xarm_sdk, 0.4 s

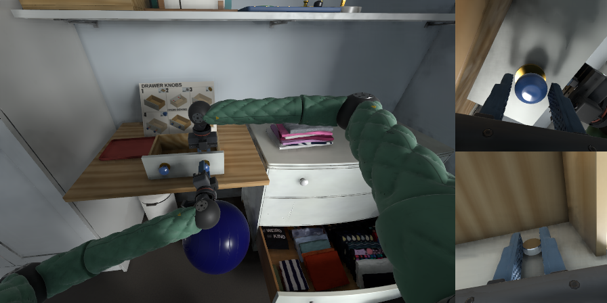R 753 -93 67, 0 0 -100, -15 -99 0, 22. L 692 -82 66, 99 -15 0, 5 31 95, 46. Base. Camera 148 -25 535, 78 -22 -58, -27 -96 0
right.set_servo_cartesian([753.2, -92.8, 66.8, -180.0, 0.1, -8.5])
right.set_gripper_position(173)
left.set_servo_cartesian([692.0, -82.5, 65.5, 89.9, 18.2, 81.4])
left.set_gripper_position(356)
base.move(0.0, 0.0, 0.0)

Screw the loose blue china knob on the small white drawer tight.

right.set_servo_cartesian([753.1, -92.8, 67.2, -180.0, 0.1, -8.5])
right.set_gripper_position(0)
left.set_servo_cartesian([692.2, -82.1, 65.0, 89.9, 18.0, 81.3])
left.set_gripper_position(47)
